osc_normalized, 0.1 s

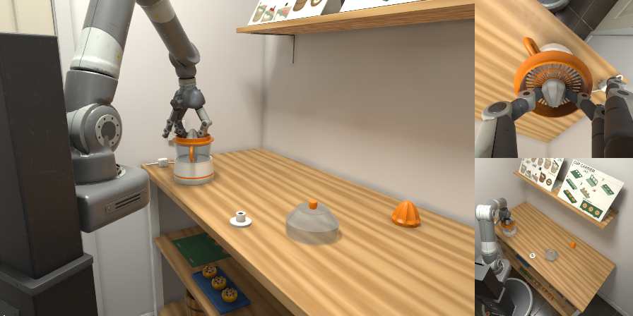R 585 116 171, 14 2 -99, -4 100 1, 43, tips 0 -34 175, 30 103 173, 0 32 178, -30 95 176. Camera -436 -673 434, 83 49 -26, 51 -86 1

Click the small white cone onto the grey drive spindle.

[0.000, 0.000, 0.000, 0.000, 0.000, 0.000, 0.35, 0.000, -0.010, 0.000, 0.000, 0.029, -0.020, 0.000, 0.013, 0.000, 0.000, 0.043, -0.020]
